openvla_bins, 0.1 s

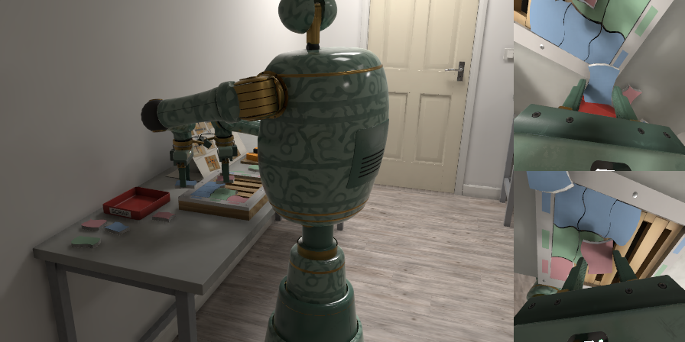R -114 18 1785, 2 94 34, -15 -33 93, 49. L -254 34 1742, 0 94 33, -8 33 -94, 49. Base. Camera 708, -1 -94 -33

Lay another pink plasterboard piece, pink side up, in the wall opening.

128 128 128 128 128 128 90 128 128 128 128 128 128 90 129 126 117
